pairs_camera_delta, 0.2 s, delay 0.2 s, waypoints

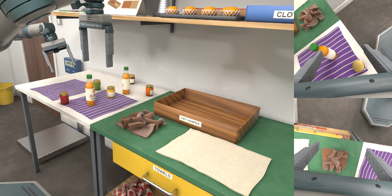R -188 -140 851, -3 93 36, -77 -25 59, 128. L -463 -167 1254, 42 89 -16, -88 36 -32, 110. Base. Camera 529, 3 -93 -36

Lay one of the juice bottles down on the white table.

R: position x=+0 y=+0 z=+0 rotation rx=+0.0 ry=+0.0 rz=-0.1 | L: position x=+24 y=+21 z=+26 rotation rx=-10.2 ry=-13.6 rz=-8.2 grip=-3 | base forward=+0 left=+0 turn_left=+0.0
